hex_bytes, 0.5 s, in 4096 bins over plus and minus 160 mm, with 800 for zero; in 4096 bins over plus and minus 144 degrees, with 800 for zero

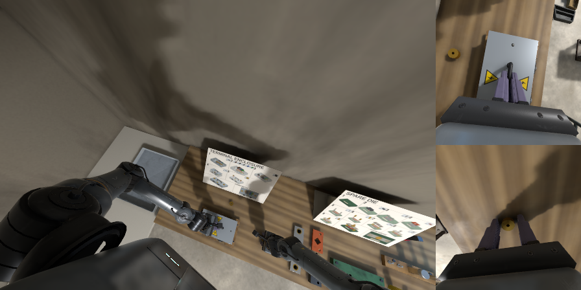R 269 1004 -137, 0 100 -1, 33 1 94, 39. L -4 947 -66, 47 87 -17, -33 0 -94, 8. Base. Camera 1018, 0 90 43, 100 0 0

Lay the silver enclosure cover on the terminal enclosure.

80080080080080080096A7DF7F983E800800800FFF800800800
